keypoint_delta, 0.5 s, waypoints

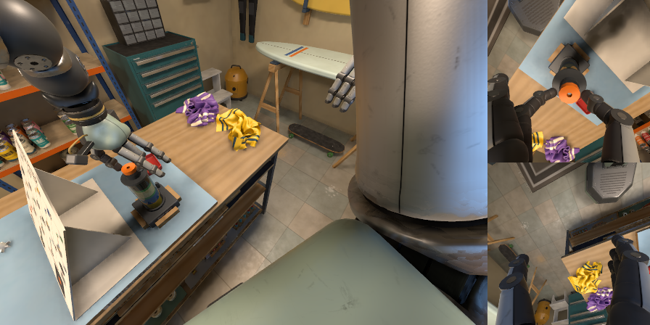R 288 217 425, 0 100 0, -87 0 -50, 126, tips 0 -75 145, 23 74 147, 0 74 147, -23 74 147. L -296 344 291, 0 100 0, -100 0 4, 38, tips 0 29 144, 23 -93 137, 0 -26 146, -23 -94 136. Base. Camera 579, 0 75 66, 100 0 0

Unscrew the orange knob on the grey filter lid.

R500500500500500501500500501 L499500499539500548461500453t500500499i500492492m500500500r500491493 B500500500
